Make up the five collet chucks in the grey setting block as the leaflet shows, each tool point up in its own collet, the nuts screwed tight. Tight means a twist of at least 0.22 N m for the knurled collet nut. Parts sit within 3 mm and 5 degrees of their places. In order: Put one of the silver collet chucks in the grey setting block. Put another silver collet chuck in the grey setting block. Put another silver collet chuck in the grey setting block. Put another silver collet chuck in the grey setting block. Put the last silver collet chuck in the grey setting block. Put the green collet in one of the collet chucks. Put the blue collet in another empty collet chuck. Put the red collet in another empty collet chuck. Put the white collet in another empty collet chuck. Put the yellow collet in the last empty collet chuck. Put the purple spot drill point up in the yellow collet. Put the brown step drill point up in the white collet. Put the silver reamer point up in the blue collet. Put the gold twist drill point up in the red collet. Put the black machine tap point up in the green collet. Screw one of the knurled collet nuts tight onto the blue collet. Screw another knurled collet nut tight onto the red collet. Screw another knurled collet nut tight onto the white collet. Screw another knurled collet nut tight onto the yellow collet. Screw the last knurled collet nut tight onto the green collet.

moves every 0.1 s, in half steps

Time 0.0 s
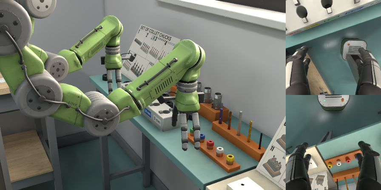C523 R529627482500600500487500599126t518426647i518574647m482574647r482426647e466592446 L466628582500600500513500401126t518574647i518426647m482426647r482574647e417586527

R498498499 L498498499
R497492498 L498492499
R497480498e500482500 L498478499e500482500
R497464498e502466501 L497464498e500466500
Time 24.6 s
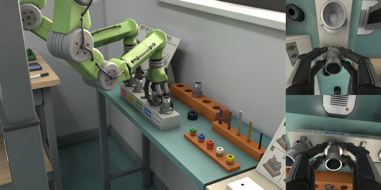C523 R510640574501600500445500583026t519480646i518522646m482520646r482480646e462589514 L482639629501600500409501458027t520522645i518479646m482481646r482520646e414580593

Rt500499500m500501500r500499500 Lt500501500i500499500m500499500r500501500
Rt500498500i500501500m500501500r500499500 Lt499501500i500498500m500498500r500501500
Rt500498500i500501500m500502500r500498500 Lt499501500m500498500r500502500
R497502498t499495500i500505500m500505500r500494500 Lt499504500i500496500m500494500r500506500
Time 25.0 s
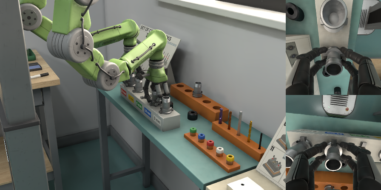C523 R510640574500600500445500583031t520477646i518524646m482522646r482478646e462589514 L482640629501600500409500458032t519524646i518476646m482478646r482522646e414580593

Rt499494500i500506500m500507500r500493500 Lt499505500i500495500m500493500r500507500
Rt499495501i500504501r500493501 Lt499506500
Rt500498501i500501501m500503501r500497501 Lt500502501i500498501
R498496499 L500496497r500500501
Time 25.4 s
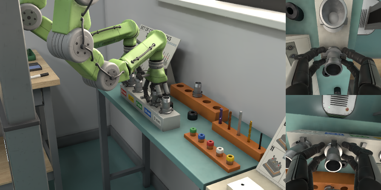C523 R510640573500600500445500583043t519471647i518530647m482529646r482470647e462589514 L482640629501600500409501458043t518530646i518471646m482472646r482529646e414580592

R498484499r500501500 L500482497
R498468499 L498462499t500499500
R498440499 L498432499
R500416500 L496406502500504500500
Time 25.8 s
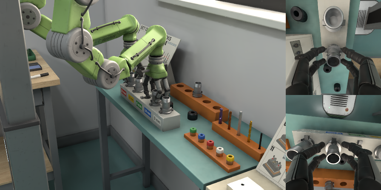C523 R510633574500600500445500583042t519471647i518529647m482529647r482471647e462587515 L482632629501600500409501458042t518529647i518471647m482471646r482529647e414577593

R509408505500504500500 L489400517500518500500r500500499
R526416513500512500500e528444530 L482412539499536502500
R553448527499524502500e545454543 L473444566499558502500
R579480539499536502500e562474557 L466472588502578501500e513496516
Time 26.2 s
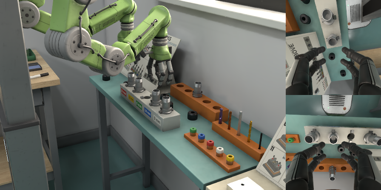C523 R516617576500600500453500588042t519471647i518529647m482529647r482471647e468578521 L479615637501600500402501482042t518529646i518471647m482471646r482528646e416570595

R595506547500542500500 L460490599502586501500
R600514551501544498500 L461492601502588501500
R600516551501546498500 L459494600502590501500
R600516548501546498500 L459494597502590501500
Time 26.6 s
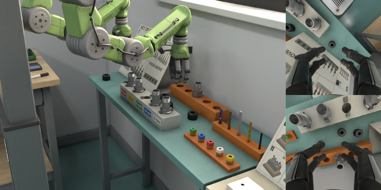C523 R537620587499600499483501599042t519471647i518529647m482529647r482471647e484575534 L471613659501600499411501546042t518529646i518471647m482471646r482529646e420572604

R594514546502544497500 L460494593503586500500
R583512540504540495500 L461494584503578500500e510488549
R562510528504528495500 L470494563504558501500
R539506515502518497500 L481494536504536501500
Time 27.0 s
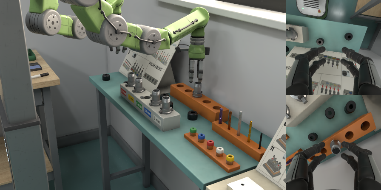C523 R554623596499600499510501599042t519471647i518529647m482529647r482471647e498567544 L463613677501600499448501586042t518529646i518471647m482471646r482529646e423571614

R516502505 L492496514503518500500
hold
R498498496
hold
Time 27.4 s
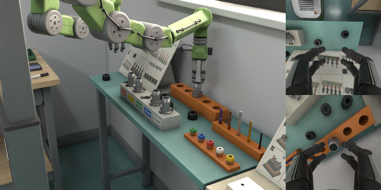C523 R556623597500600500514500599042t519471647i518529647m482529647r482471647e499565545 L462612679501600500455501590042t518529646i518471647m482471646r482529646e423571615

hold
hold
R501512498
R500526497
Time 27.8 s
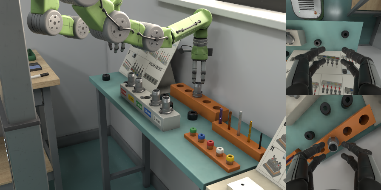C523 R557624598500600500514500599042t519471647i518529647m482529647r482471647e499565545 L462612679501600500455500589042t518529646i518471647m482471646r482529646e423571616

R498542496
R498552496
R500550497
R500540497t500503500i500497500m500497500r500503500
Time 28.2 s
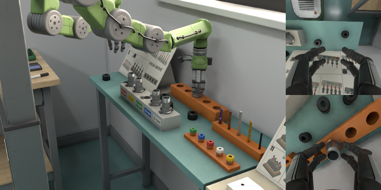C523 R557636598500600500514500599041t519471647i518529647m482529647r482471647e500567545 L462612679501600500455500589042t518529646i518471647m482471646r482529646e423571615

R498532496t500505500i500494500m500494500r500505500
R498526496t500505500r500505500
R497514498t500505500i500494500m500494500r500505500
Rt500505500i500494500m500494500r500505500
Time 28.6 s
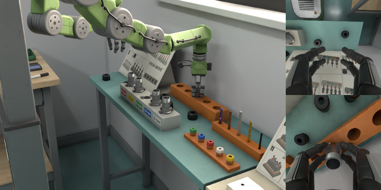C523 R557640598500600500514500599030t519477647i518523647m482522647r482476647e500567546 L462612679501600500455500589042t518529646i518471647m482471646r482529646e423571615

Rt500501500i500498500m500494500r500505500
Rt500505498i500493498m500493498r500507498
Rt500515494i500479492m500480492r500520492
Rt500520492i500473488m500474488r500526488
Rr500525489
R498496496t499518493
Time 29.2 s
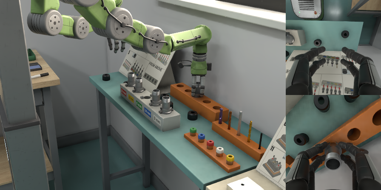C523 R557641598500600500514500599025t519479646i518520646m482520646r482479646e500567545 L462612679501600500455500589042t518529646i518471647m482471646r482529646e423571615

Rr500524490
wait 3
R498492496
R498480496
R500460497
R500430497t499520492i500472487m500473487r500528488 L497498498
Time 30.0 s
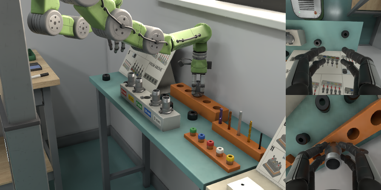C523 R557637597500600500514500599025t519479646i518520646m482520646r482479646e499568545 L462612679501600500455500589042t518529646i518471647m482471646r482529646e423571615

R494404498t499522491i500469485m500469485r500531486
R474410495500494500500t499524489i500466482m500466483r500534483
R449434493500486500500
R417464488499476502500
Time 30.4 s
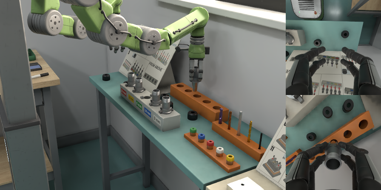C523 R552621597501600501509499600025t519479646i518520646m482520646r482479646e495569543 L462613679501600500455500589042t518529646i518471647m482471646r482529646e423571616

R395480488499466502500i500466483
R379492486499462502500
R376492486499462502500
R376494486499462502500
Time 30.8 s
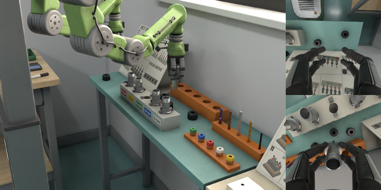C523 R528619594501600501483499599025t519479646i518520646m482520646r482479646e480577536 L462612679501600500455501589042t518529646i518471647m482471646r482529646e423571616

R377494487499462502500
R387500487497466500500
R403512490497470500500
R437540493499480502500
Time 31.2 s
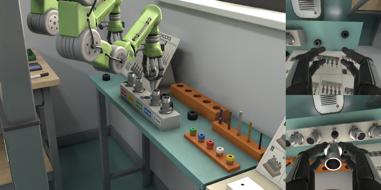C523 R505620592502600500460500592025t519480646i518520646m482520646r482479646e467581528 L462612679501600500455500589042t518529646i518471647m482471646r482529646e423571616

R468562495500490503500
R488558496500496503500
R497540498
R500518497
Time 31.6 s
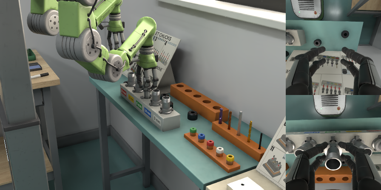C523 R501631592501600500455500589025t519480646i518520646m482520646r482479646e464587526 L462613679501600500455500589042t518529646i518471647m482471646r482529646e423571616

R498502496500500500500
hold
hold
R498508499
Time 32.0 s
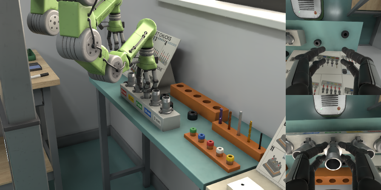C523 R500633592500600500455500589025t519480646i518520646m482520646r482479646e464588526 L462612679501600500455500589042t518529646i518471647m482471646r482529646e423571616

R498520499
R498522496500502500500
R498518496
R500514497
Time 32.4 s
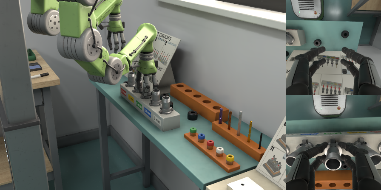C523 R500638592500600500456500590025t519480646i518520646m482520646r482479646e464589525 L462613679501600500455500589042t518529646i518471647m482471646r482529646e423571616

R498510496
R497504498
hold
hold
R497502498t500512495i500482493m500482493r500518493
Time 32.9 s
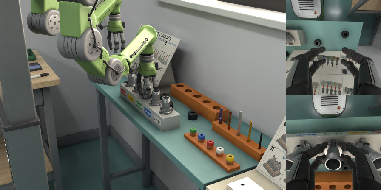C523 R501639592500600500456500590025t519479646i518520646m482520646r482479646e464590525 L462612679501600500455500589042t518529646i518471647m482471646r482529646e423571616

Rt500499500i500499500m500499500r500501500
Ri500501500m500501500r500499500
Rt500499500i500501500m500502500r500499500
Rt500499500i500502500m500502500r500499500 L500498497
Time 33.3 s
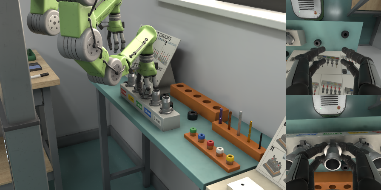C523 R501639592500600500456500590029t519477646i518522646m482522646r482476646e464590525 L462612679501600500455500589042t518529646i518471647m482471646r482529646e423571616

Rt500498500i500503500m500502500r500499500
R498500496t499494500i500507500m500507500r500495500
Ri500506500m500507500r500494500
Rt499497500m500505500
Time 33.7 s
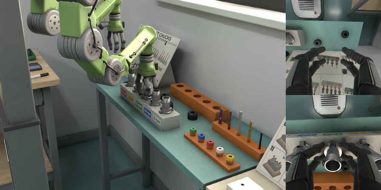C523 R500640592500600500456500590040t519472646i518527646m482527647r482472647e464590525 L462612679501600500455500589042t518529646i518471647m482471646r482529646e423571616

Rr500499500
R500490497
R500474497e502486501
R500446497e503476505
